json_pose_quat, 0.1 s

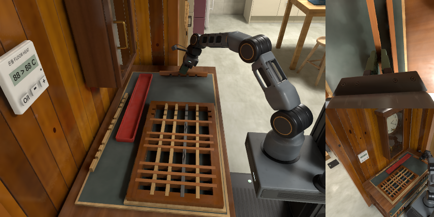R 500 -426 848, 42 1 -91, 0 -100 0, 11. Camera 455 761 1488, 11 -79 -61, -99 -12 -3
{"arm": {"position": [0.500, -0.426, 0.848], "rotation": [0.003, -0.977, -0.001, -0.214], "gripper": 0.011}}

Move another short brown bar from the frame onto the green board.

{"arm": {"position": [0.500, -0.431, 0.827], "rotation": [0.000, -0.977, -0.001, -0.215], "gripper": 0.000}}
